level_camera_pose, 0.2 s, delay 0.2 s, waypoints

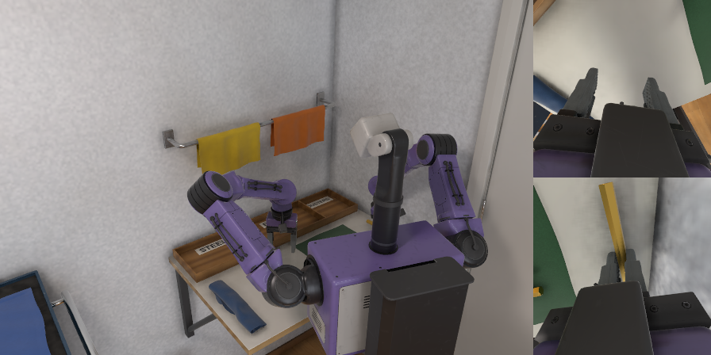R 424 965 1460, 19 97 18, 71 -26 65, 13. L 24 889 1243, -1 100 1, 98 1 -17, 65. Base. Camera 1001, -1 45 89, 100 3 0
R606741615519597518571474565013 L506722561499600501598501483065 B500500500

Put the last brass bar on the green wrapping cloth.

R604740613518597517571475566003 L506722561500600501599500483065 B500500499
